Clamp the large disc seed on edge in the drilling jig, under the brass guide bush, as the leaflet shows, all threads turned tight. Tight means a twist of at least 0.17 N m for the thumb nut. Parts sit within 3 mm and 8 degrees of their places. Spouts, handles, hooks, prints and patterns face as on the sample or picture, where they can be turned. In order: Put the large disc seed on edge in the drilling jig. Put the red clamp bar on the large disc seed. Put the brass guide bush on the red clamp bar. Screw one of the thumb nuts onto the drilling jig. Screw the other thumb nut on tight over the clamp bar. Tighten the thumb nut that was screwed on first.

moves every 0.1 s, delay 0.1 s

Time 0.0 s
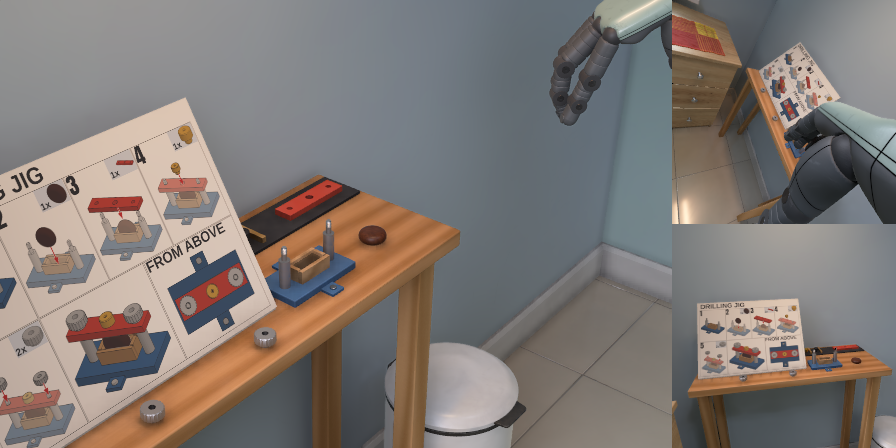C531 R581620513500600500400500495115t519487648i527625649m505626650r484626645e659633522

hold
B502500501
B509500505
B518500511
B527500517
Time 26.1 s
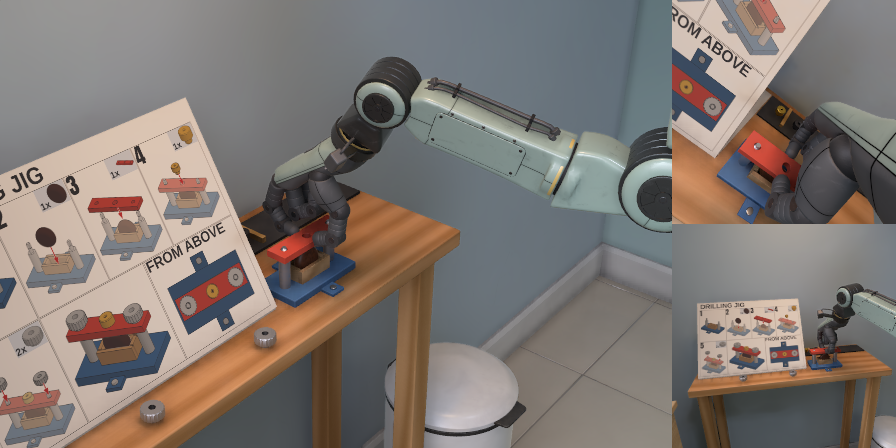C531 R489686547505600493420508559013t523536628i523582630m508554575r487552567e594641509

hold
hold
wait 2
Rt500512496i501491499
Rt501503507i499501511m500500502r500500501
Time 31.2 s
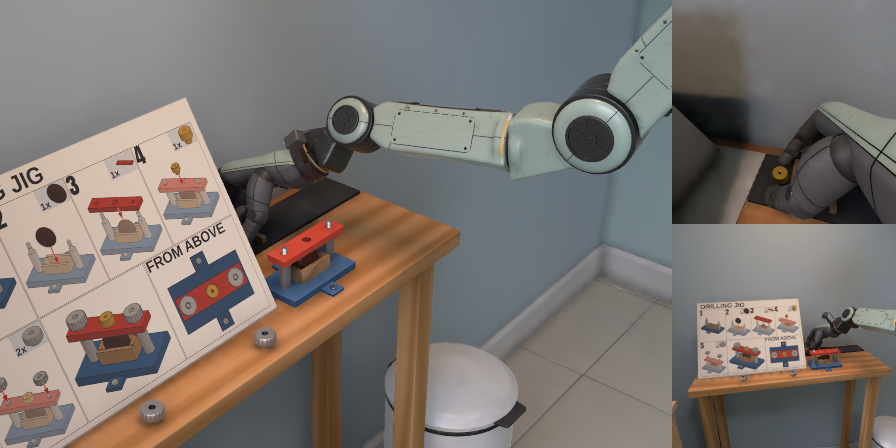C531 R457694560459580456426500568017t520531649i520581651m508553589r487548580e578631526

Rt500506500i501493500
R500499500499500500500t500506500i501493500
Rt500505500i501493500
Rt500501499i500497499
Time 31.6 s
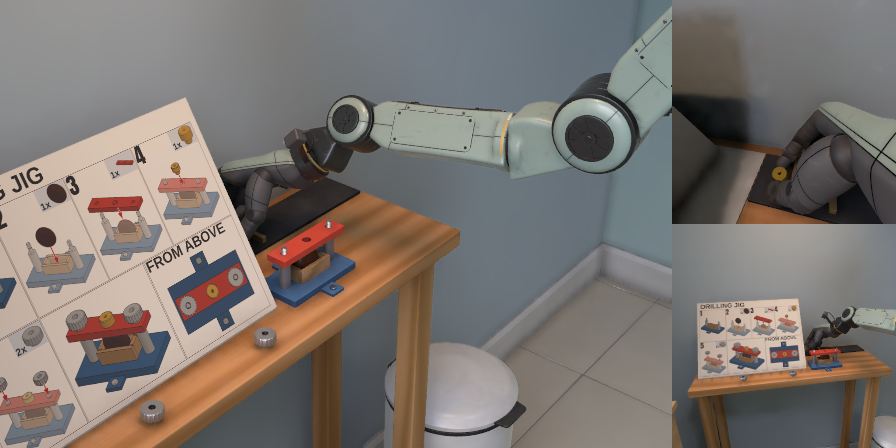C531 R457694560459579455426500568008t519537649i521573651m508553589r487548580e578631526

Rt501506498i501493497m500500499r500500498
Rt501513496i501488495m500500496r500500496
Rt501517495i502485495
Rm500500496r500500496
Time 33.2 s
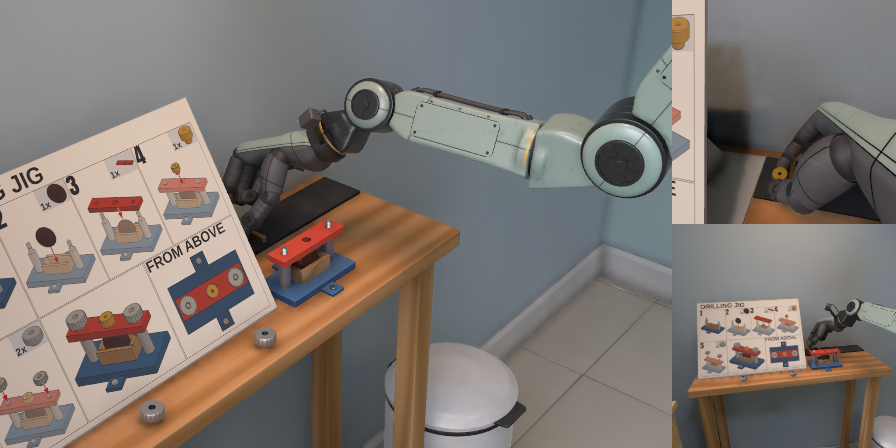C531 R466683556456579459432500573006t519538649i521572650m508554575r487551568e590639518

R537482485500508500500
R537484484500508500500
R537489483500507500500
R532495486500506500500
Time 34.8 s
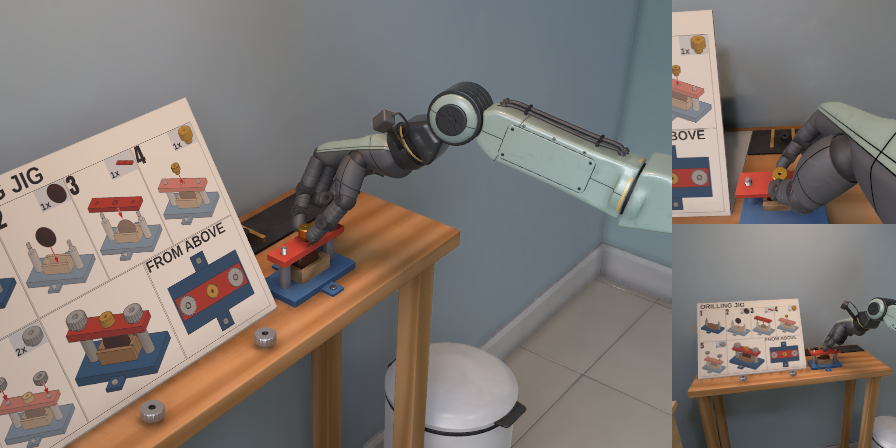C531 R489681547450580466445502584006t519538649i521572650m508554575r487552568e613646504

R501502500
hold
hold
Rt502511497i502489497
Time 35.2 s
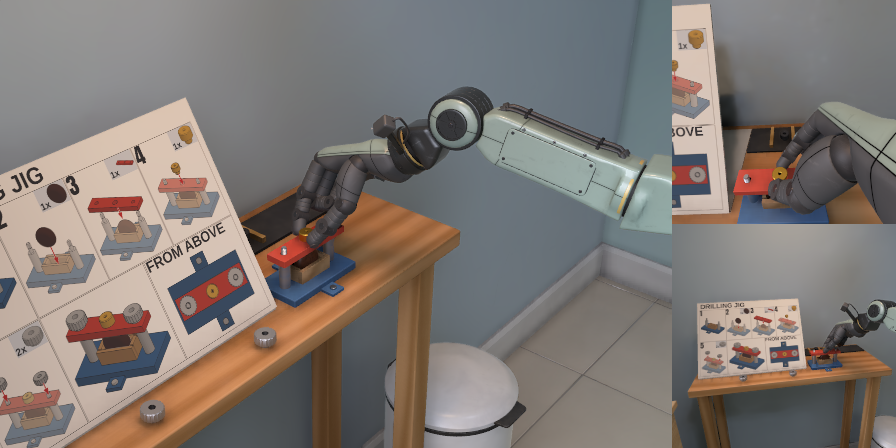C531 R489681547450580466445502584006t519538649i521572650m508554575r487552568e613646504

Rt501504499i501496499
Rt500499500i500501500
hold
Rt500499500
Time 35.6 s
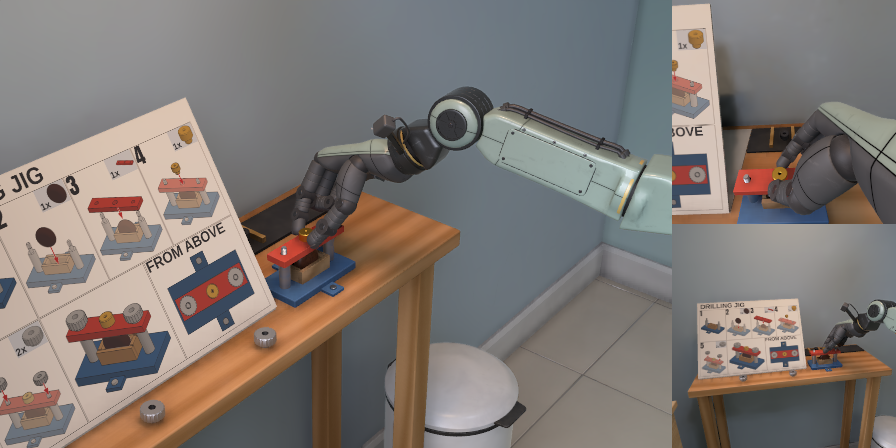C531 R489681547450580466445502584009t519536649i521574650m508554575r487552568e613646504

Rt500499500i500501500
Rt500497500i499503500
Rt501493500i499508500m500498503r500499503
Rt500492500i498509500m500499505r500499506
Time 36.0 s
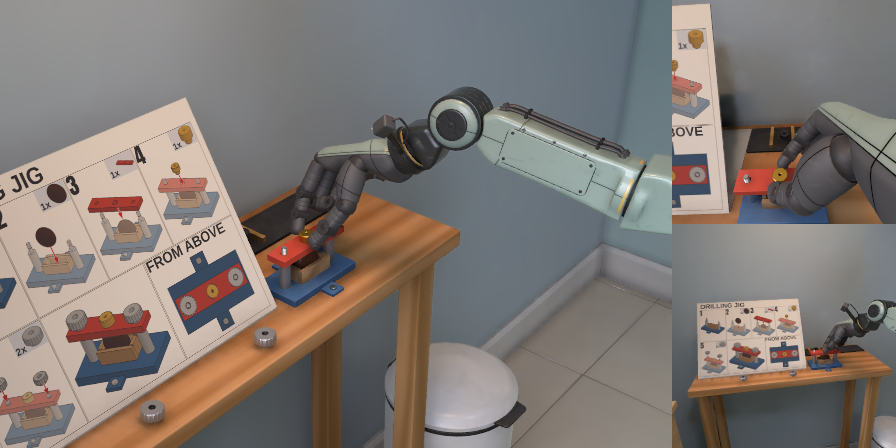C531 R489681547450580466445502584014t519533649i520578650m508554576r487551568e613646504

Rt500495500i499507500m500499510r500499506
Rr500499506
Rm500500504r500498505
Rm500500503r500498505
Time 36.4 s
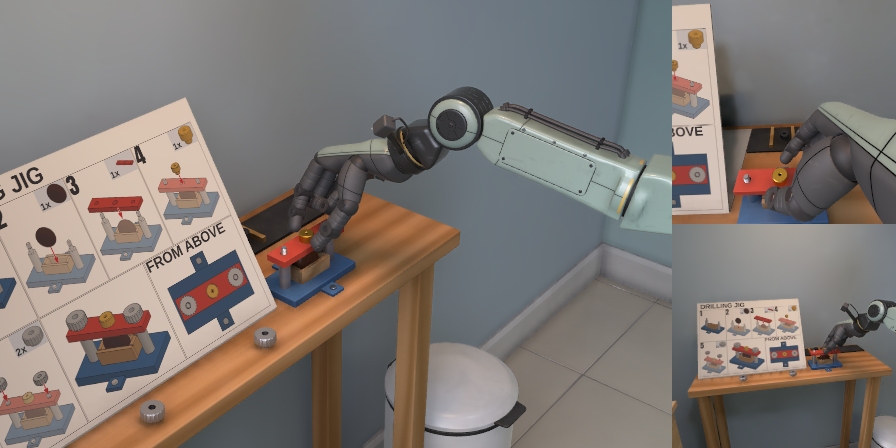C531 R489681547450580466445502584022t519528649i520585650m508552585r487550576e613646504

hold
Rm499500503
Rm499500503
R500498499
R501490498
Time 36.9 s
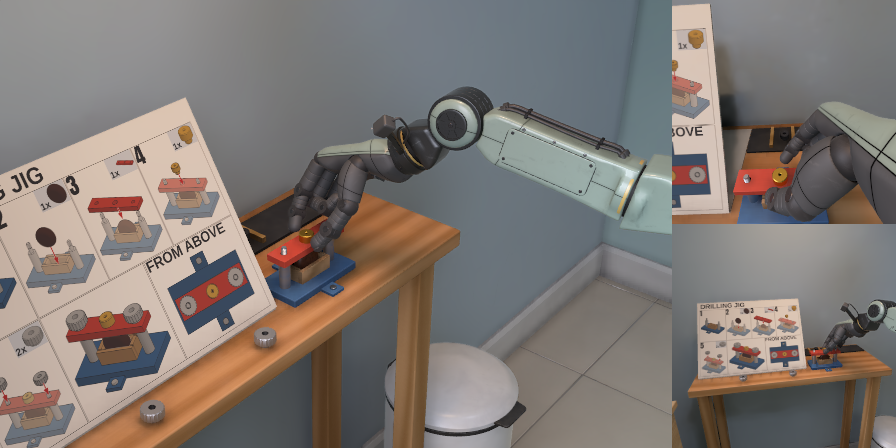C531 R489681547450580466445502584022t519528649i520585650m508552589r487548580e613646504

R500482495500502500500
R493484480500504500500
R485491464500506500500
R480499455501508500500
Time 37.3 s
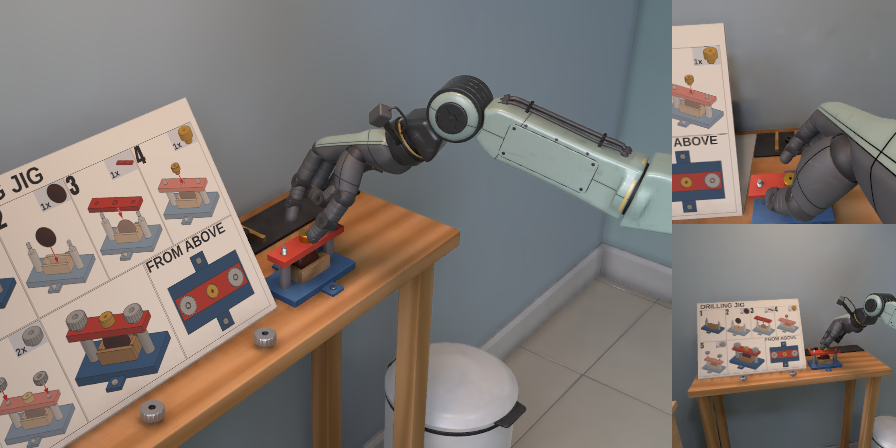C531 R487675541449580468449502586022t519528649i520585650m508552589r487548580e614646503

R479504453501508500500
R479508454500508501500
R480510455499508501500
R480512455499508500500
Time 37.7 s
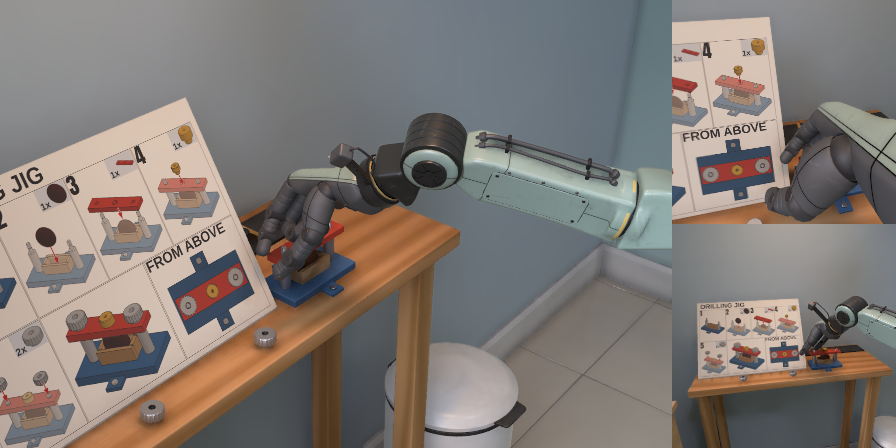C531 R477678519444580476462501592022t519528649i520585650m508552589r487548580e609645500

R479512455500508500500
R480513454500508500500
R480513455500508500500
R480512455500508500500
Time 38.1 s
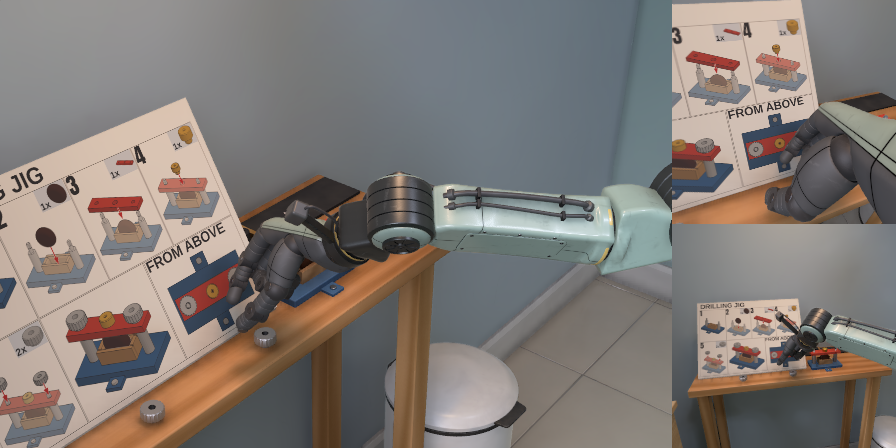C531 R469683501442580483472500596022t519528649i520585650m508552589r487548580e601644496

R480511455500508500500
R480510457499508500500
R482509460499507500500
R487506470500505500500
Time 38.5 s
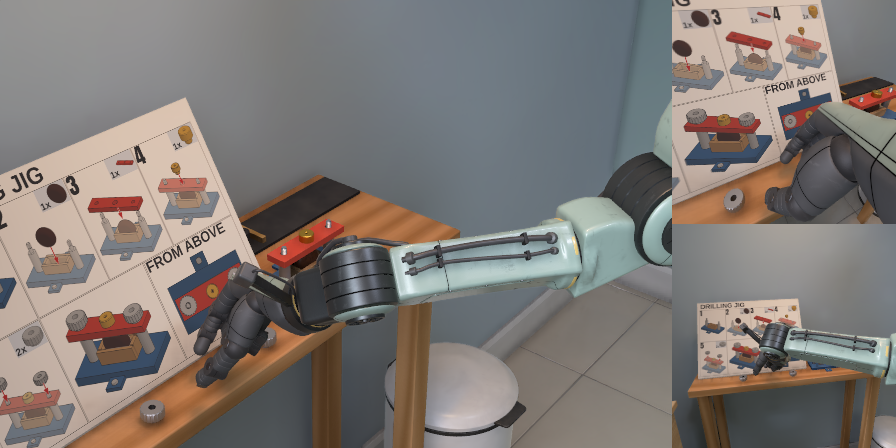C531 R460688482440579491485500599022t519528649i520585650m508552589r487548580e585638486

R491503480500503500500
R496501490
hold
hold
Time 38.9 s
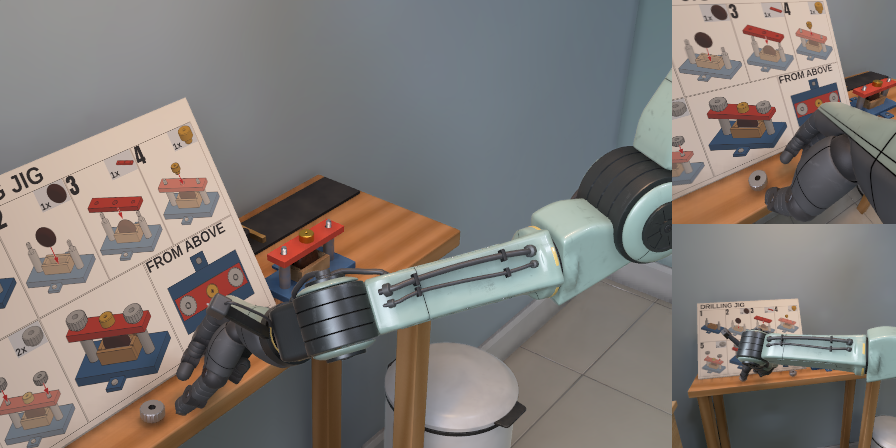C531 R457689475439579494489500599022t519528649i520585650m508552589r487548580e577633480

hold
R489507499
R479514498
R477516498500500499500
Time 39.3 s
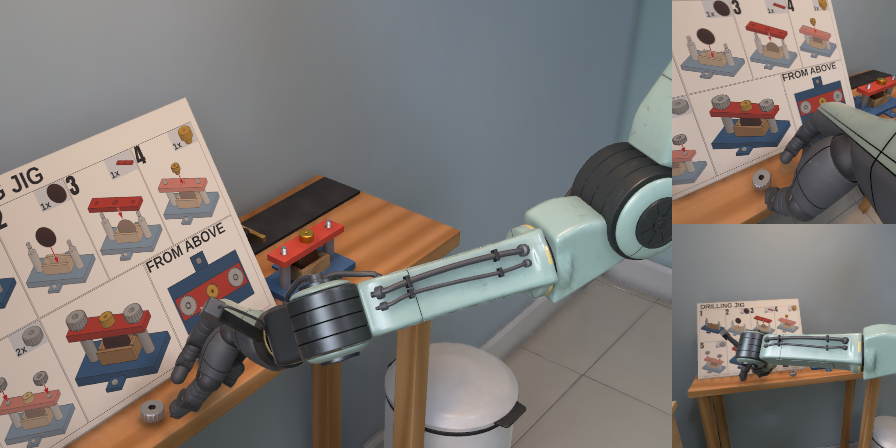C531 R452692474439579493489500599022t519528649i520585650m508552589r487548580e571629478

R482515498
R491508499
R499502500
hold
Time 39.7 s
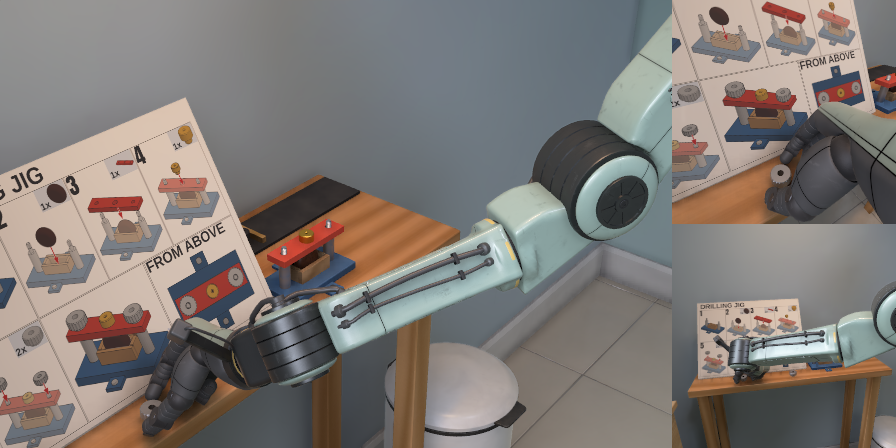C531 R447696474440579493489500599021t520528649i520585650m508552589r487548580e564624476

hold
Rt500502500i500496500
Rt500505500i501493500
Ri501493500
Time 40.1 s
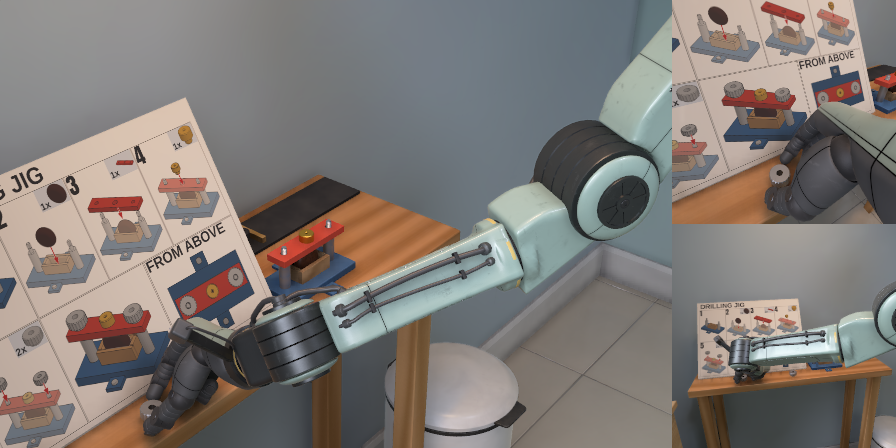C531 R447696474440580493489500599020t520529649i520583651m508552589r487548580e564624476

Rt500505500i501493500
Rt499504500i500493500
Rt499500500i500497500
Rt500504499i501494498m500500499r500500499
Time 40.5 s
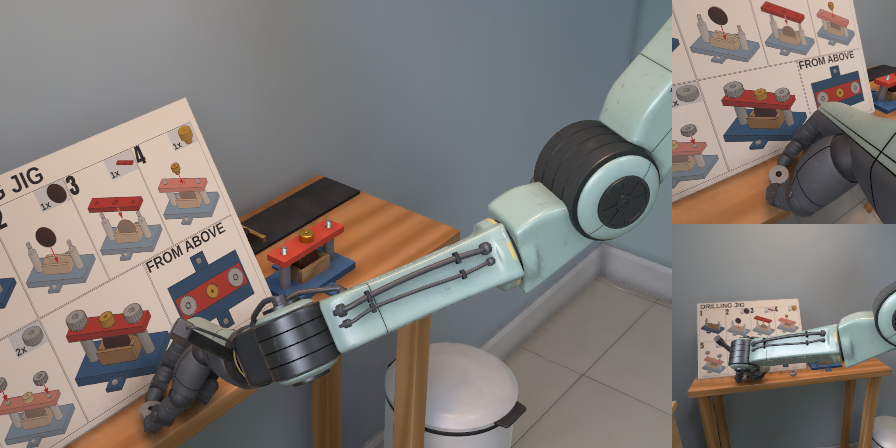C531 R447696474440580493489500599013t520533649i521577651m508552590r487548580e564624476

Rt501509498i502491497m500500496r500500497
Rt501507498i501494498r500500496
Ri500496499m501500496r500500496
Rt500506499m501500496r500500497
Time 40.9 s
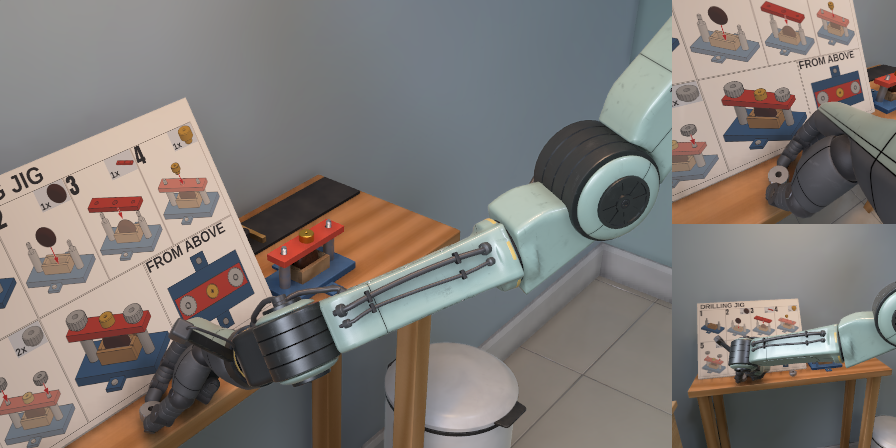C531 R447696474440580493489500599012t520533649i521575650m508552586r487548576e564624476

Rm500500496r500500497
Rm500500496r500501497
hold
R500499500
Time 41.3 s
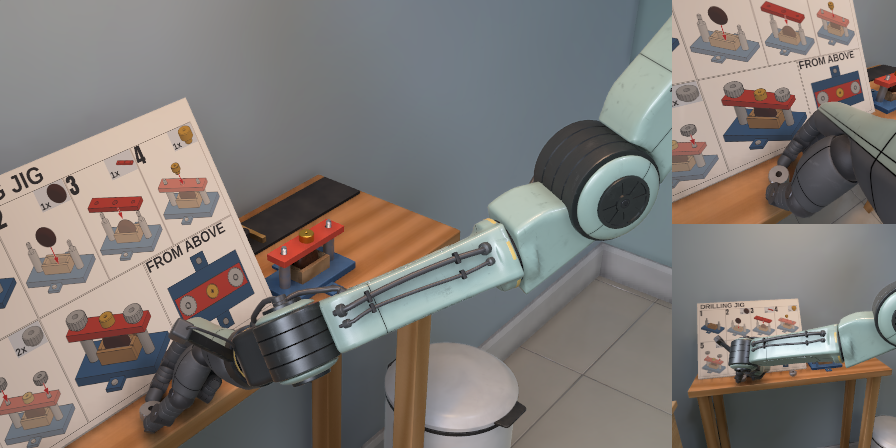C531 R447696474440580493489500599012t520533649i521576650m508552581r487549572e564624476

R500494500
R500487501
R505482504500499500500
R512481508500497500500
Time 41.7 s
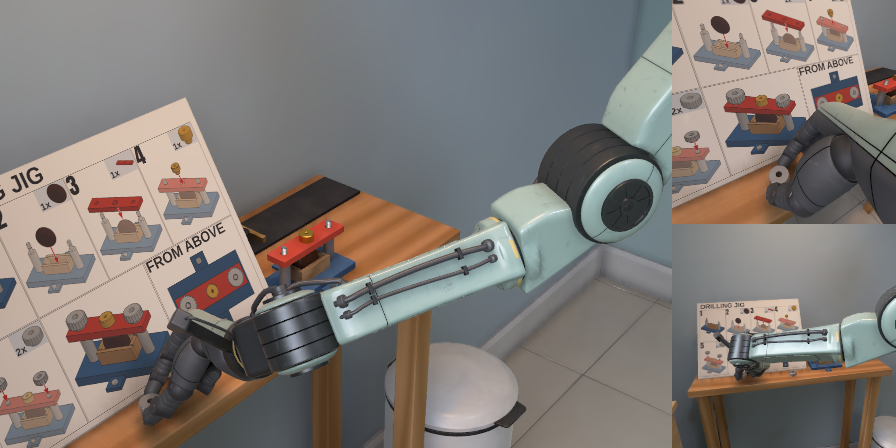C531 R448691474440580493488500599012t520533649i521576650m508552580r487549572e567627477

R516482512500496501500t501507498i501493498m500501499r500501499
R519483516500494501500t501508498i501492498m500501498r500501498
R522485519500493500500t501509497i502491497m500501497r500501497
R523486523500493500500t501511497i502490497m500501497
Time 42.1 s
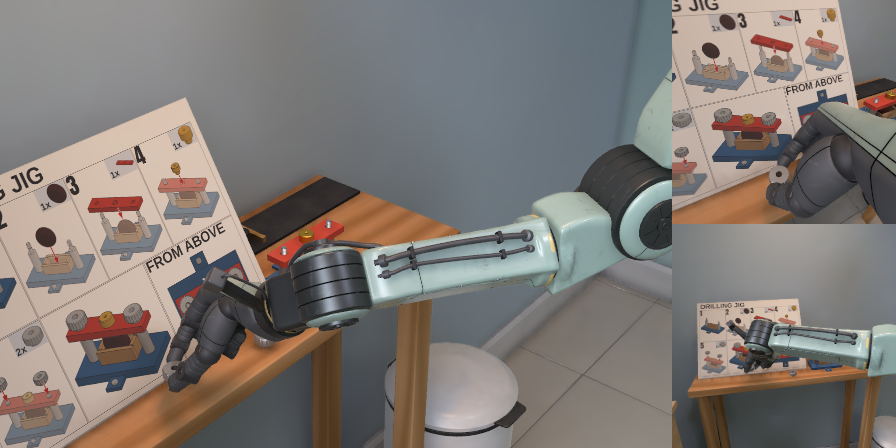C531 R455685480441580488481500598012t520533649i521576650m508553579r487550570e578634483

R524485530500492500500t501512497i502489497r499501498
R524484537500490501500i501489497
R524483541500489501500m500500499
R525483544500489500500
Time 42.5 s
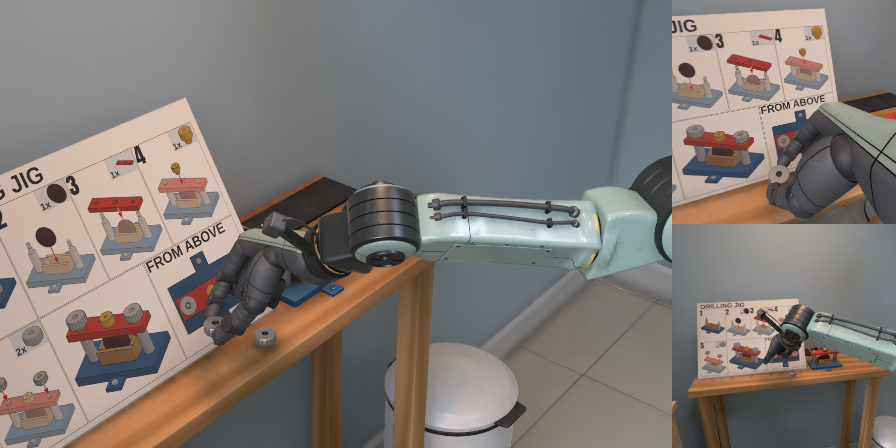C531 R466678494443580480468500595012t520534648i521576650m508554577r486551568e594642492

R524484546500489500500
R522487547500489500500
R519493548500489500500
R516497548500490501500
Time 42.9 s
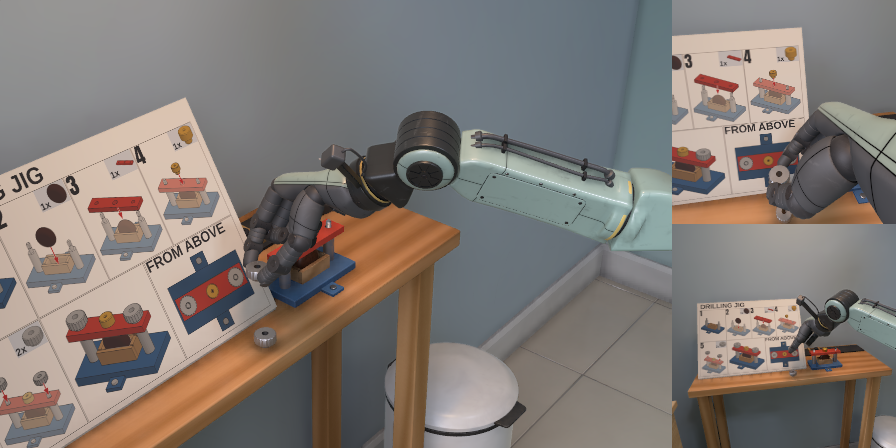C531 R476671514447580470452501588012t520534648i521575650m509554576r486551568e608645499

R513504547501490501500
R509509545501491500500
R505511536500494500500
R502509524500496500500
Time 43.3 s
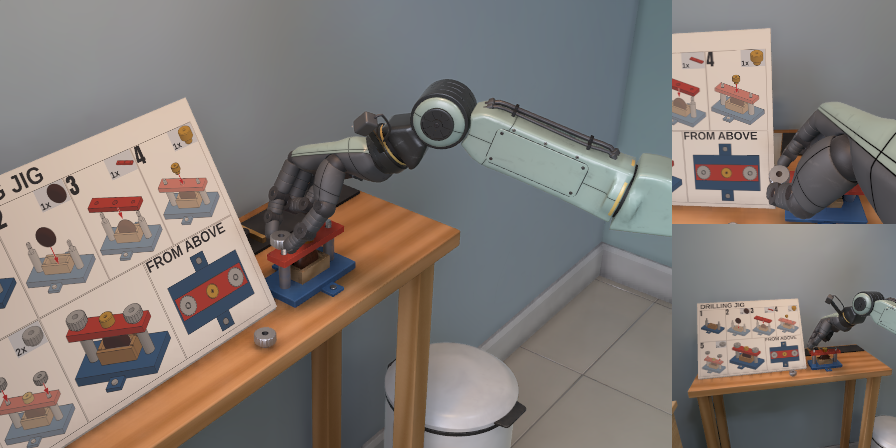C531 R482674534452579463439500580012t520534648i521575650m509554576r486551568e611645503

R501506512501498500500
hold
Rt501509498i501491498
Rt501506499i501494499
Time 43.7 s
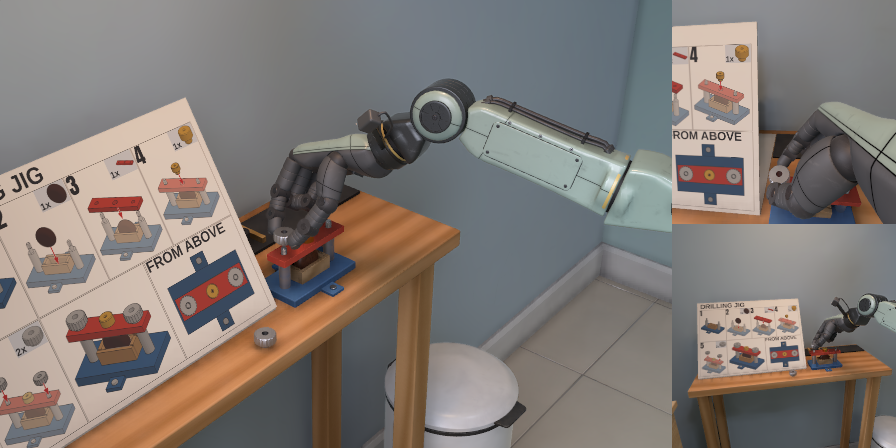C531 R482676539453579462437500578012t520534648i521576650m509554576r486551568e609645505

Rt501504499i501495499m500500501r500500501
R499502500m500499502r500500502
R499504501500500499500m500499503
R500507500r501499502
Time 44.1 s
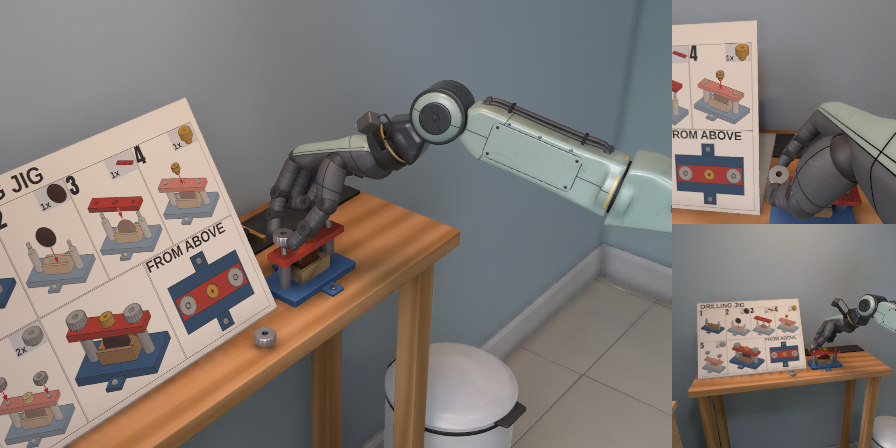C531 R482677539453579462437500578013t520533648i521576650m509553577r486551569e609645505

R500510500
R500507500
hold
Rm500500501
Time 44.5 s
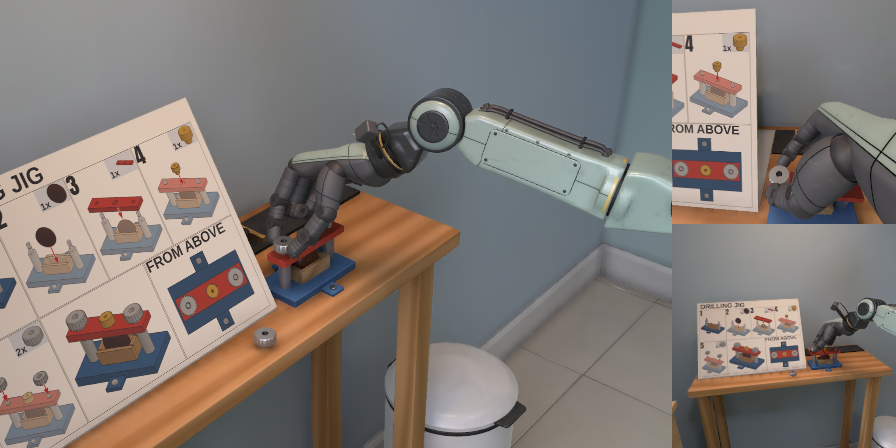C531 R482679539453580462437500578013t520533648i521576650m509553579r487550571e609645505

hold
R501501499i500496499
R506500495t500502500i500499500
R511500491t500499500i501500500m500500499
R514500499i501498499
R514501510
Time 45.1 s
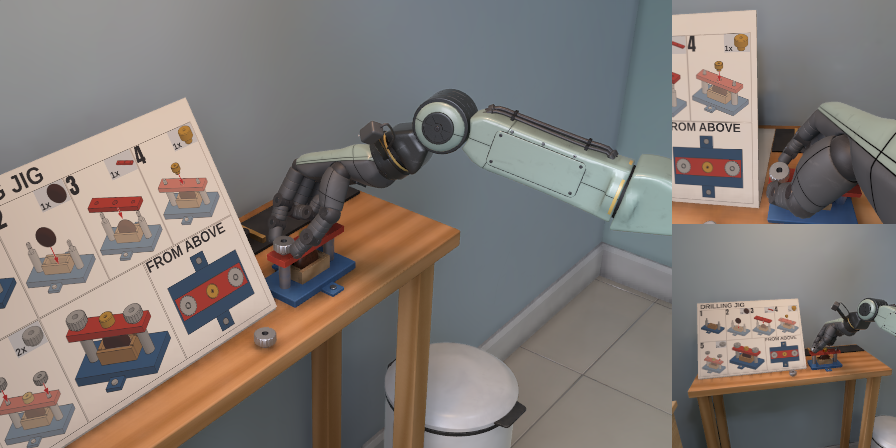C531 R484679537453580462438500578015t520534648i520584652m509553579r487550571e611645504

R502501513t500501500
R485500509
R475500499i499501500m500499505r500499504
R475500489m499500507r500499506
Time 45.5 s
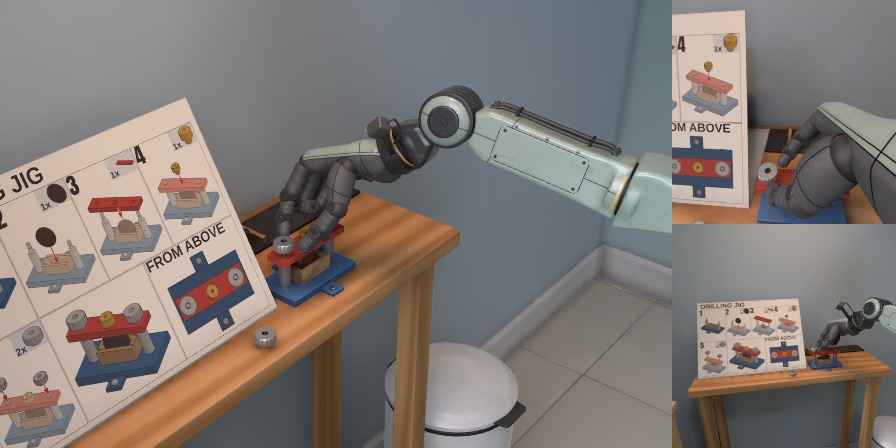C531 R484679541453580462437500578013t520533648i521577650m509553579r487550571e610645505

R485500484r500499505
R498500484t503510499m500500503
R515500492t501505500
R526499502t500501500m500500502r500500502
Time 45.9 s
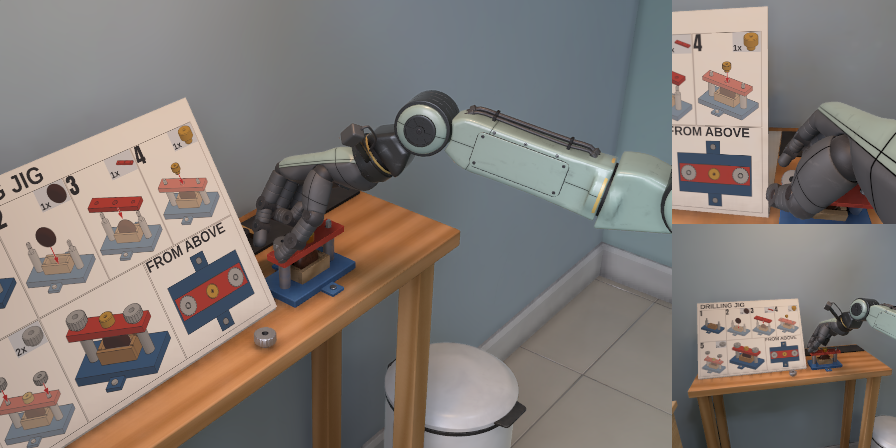C531 R479679535453580462437501578012t520535648i521579650m508552586r487549576e609645505

R523499511t499499500m500500503
R516501516t499498500i500492498
R501500514i501490498
R485500509
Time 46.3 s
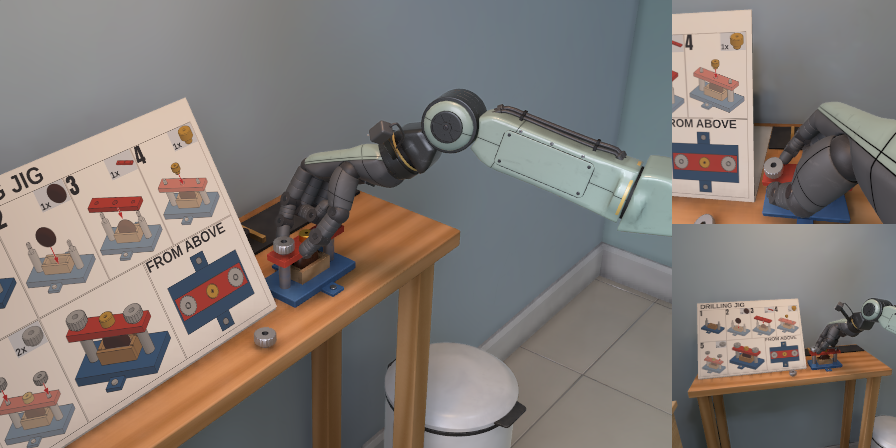C531 R487679539453580462437500578014t520534648i520582650m508552588r487549578e613646504

R476500499i500499500r500499501
R475500489m500500501
R485500484t503506500i499501501r500500501
R498501484t503510499
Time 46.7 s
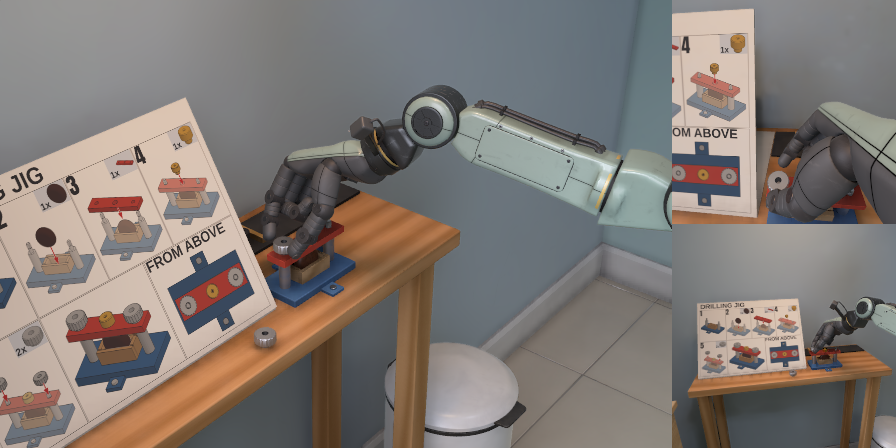C531 R478679538454580461437501578018t518528649i521578650m508552589r487548579e606644506

R514501492
R525500501t500501500
R524499511t500499500
R517501517i501492498
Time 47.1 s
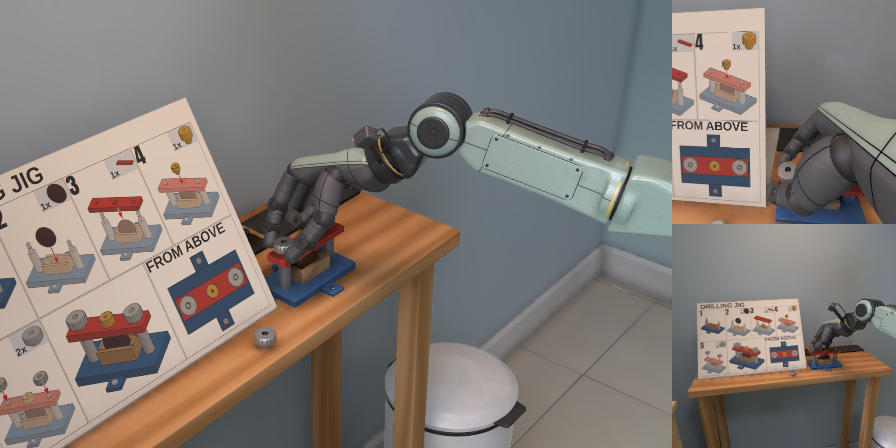C531 R483679536453580462437500578015t520535648i520586652m508552589r487549579e611645504

R501501514t500499500i502490498
R485500508
R476500498i499500500
R475500489i499501500
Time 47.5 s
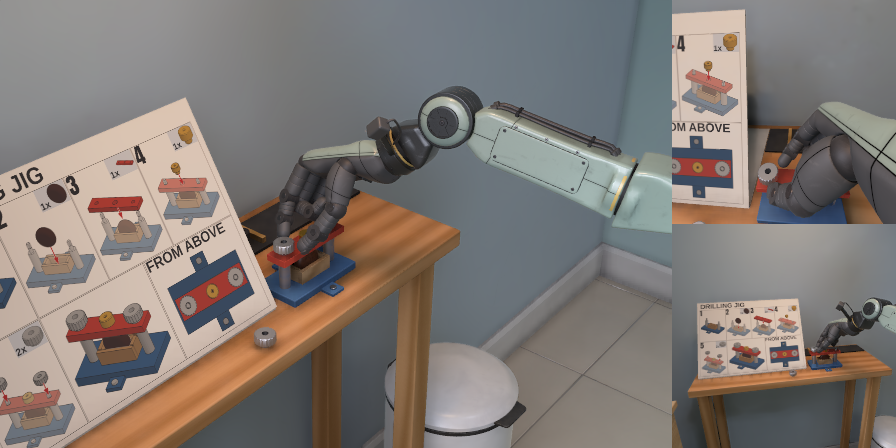C531 R483680541453580462437501578014t518531649i521577650m508552589r487549580e608645506

R485500484
R498501484t503509499i500501500
R514500492
R525499502t500501500
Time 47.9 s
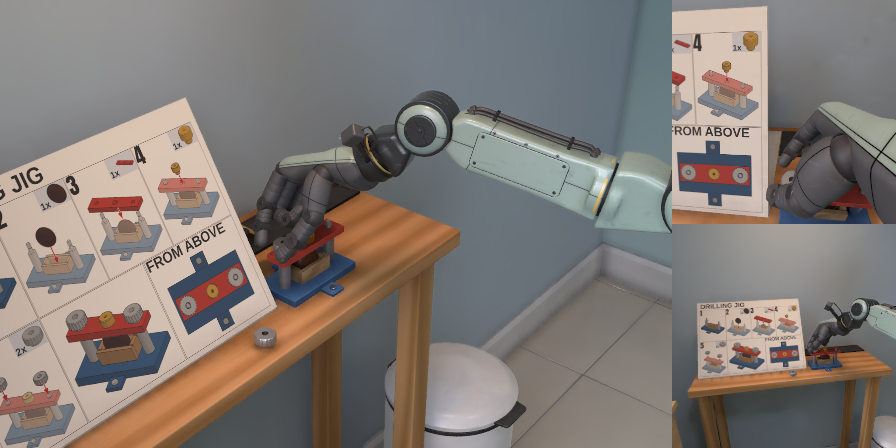C531 R478680536454580462437501578013t519533649i520578650m508552589r487549580e607645505

R524499511
R517501517i500492499
R501501514i501490498
R485500509t500499500i500495499
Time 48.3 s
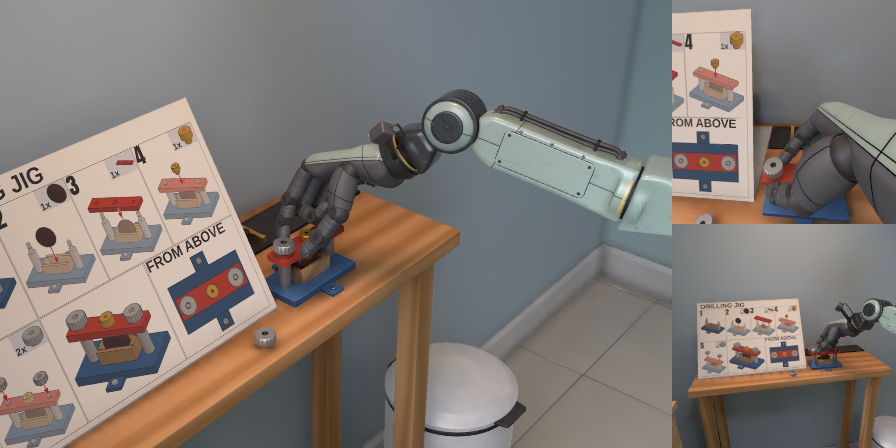C531 R487680540453580462437500578014t520534649i520582650m508552589r487549580e613646504

R476500498i500499500
R475500489i500501501
R485500484
R498501484t503509499i500501500
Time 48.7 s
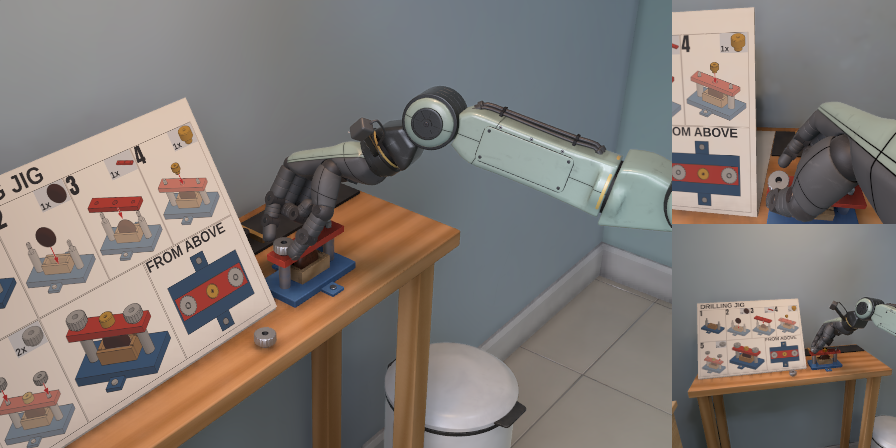C531 R478679538454580462437501578019t518528649i521578650m508552589r487549580e606644506

R514500492
R525499501t500501500
R524499511
R518501516i500492498
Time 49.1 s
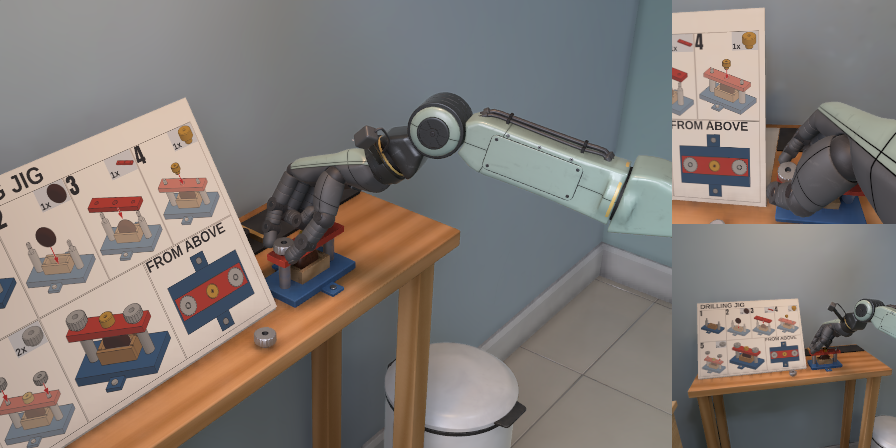C531 R484679536453580462437500578017t520534649i520588652m508552589r487549580e612646504

R510501512i500489498
hold
Ri500499500
Ri500502501
